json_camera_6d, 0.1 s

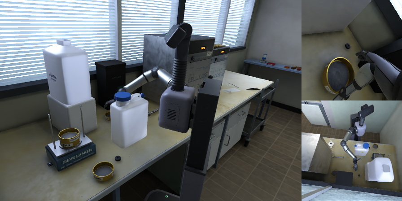R -303 79 1487, -8 90 43, -83 -30 47, 81, tips 13 -29 91, 18 107 92, 3 109 92, -11 109 90. Base. Camera 769, 5 -91 -41
{"arm": {"position": [-0.303, 0.079, 1.487], "rotation": [-0.550, 0.321, -0.771, -0.831, -0.295, 0.471], "gripper": 0.081, "thumb": [0.013, -0.029, 0.091], "index": [0.018, 0.107, 0.092], "middle": [0.003, 0.109, 0.092], "ring": [-0.011, 0.109, 0.090]}, "base": [0.000, 0.000, 0.000]}

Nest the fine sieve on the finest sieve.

{"arm": {"position": [-0.305, 0.095, 1.493], "rotation": [-0.551, 0.321, -0.770, -0.831, -0.295, 0.471], "gripper": 0.081, "thumb": [0.012, -0.029, 0.091], "index": [0.018, 0.107, 0.091], "middle": [0.003, 0.109, 0.092], "ring": [-0.011, 0.109, 0.090]}, "base": [0.000, 0.000, 0.000]}
